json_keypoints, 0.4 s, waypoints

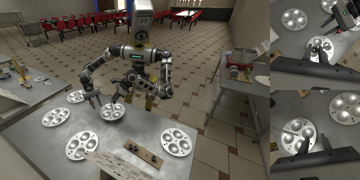R 488 -169 117, 29 50 -82, 87 -50 0, 39. L 467 -37 202, 29 -53 -80, -88 -48 0, 23. Base. Camera 1003 310 740, -75 -28 -60, -34 94 -1
{"right": {"points": [453.4, -228.2, 215.4, 462.3, -153.9, 117.0, 513.4, -183.5, 117.0]}, "left": {"points": [431.9, 26.6, 298.0, 447.8, -46.9, 202.0, 485.4, -26.3, 202.0]}, "base": [0.0, 0.0, 0.000]}

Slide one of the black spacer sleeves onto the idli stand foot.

{"right": {"points": [453.4, -228.2, 215.4, 462.2, -154.0, 117.0, 513.4, -183.6, 117.0]}, "left": {"points": [402.7, -19.7, 320.8, 421.0, -90.2, 224.9, 439.5, -82.7, 225.0]}, "base": [-0.3, 0.0, 0.000]}
